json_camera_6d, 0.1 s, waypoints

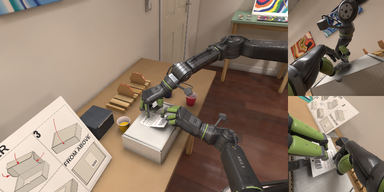R 18 80 776, -18 83 52, -93 3 -37, 0, tips 21 44 80, 17 47 124, 6 44 74, -10 40 67, -22 39 60. L 87 83 719, -73 13 67, 49 79 38, 21, tips 14 -26 124, 25 -63 126, 6 -61 125, -10 -41 60, -22 -40 54. Base. Camera 614, -5 -80 -60
{"right": {"position": [0.018, 0.080, 0.776], "rotation": [0.320, 0.554, -0.769, -0.929, 0.026, -0.369], "gripper": 0.000, "thumb": [0.021, 0.044, 0.080], "index": [0.017, 0.047, 0.124], "middle": [0.006, 0.044, 0.074], "ring": [-0.010, 0.040, 0.067], "little": [-0.022, 0.039, 0.060]}, "left": {"position": [0.087, 0.083, 0.719], "rotation": [0.480, -0.606, 0.635, 0.487, 0.785, 0.381], "gripper": 0.021, "thumb": [0.014, -0.026, 0.124], "index": [0.025, -0.063, 0.126], "middle": [0.006, -0.061, 0.125], "ring": [-0.010, -0.041, 0.060], "little": [-0.022, -0.040, 0.054]}, "base": [0.000, 0.000, 0.000]}

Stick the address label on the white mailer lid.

{"right": {"position": [0.019, 0.087, 0.784], "rotation": [0.317, 0.558, -0.767, -0.932, 0.036, -0.359], "gripper": 0.000, "thumb": [0.021, 0.045, 0.080], "index": [0.015, 0.057, 0.127], "middle": [0.006, 0.044, 0.074], "ring": [-0.010, 0.040, 0.067], "little": [-0.022, 0.039, 0.061]}, "left": {"position": [0.089, 0.084, 0.718], "rotation": [0.480, -0.603, 0.637, 0.488, 0.787, 0.378], "gripper": 0.023, "thumb": [0.015, -0.024, 0.124], "index": [0.024, -0.062, 0.126], "middle": [0.006, -0.062, 0.125], "ring": [-0.010, -0.042, 0.064], "little": [-0.021, -0.039, 0.059]}, "base": [0.000, 0.000, 0.000]}
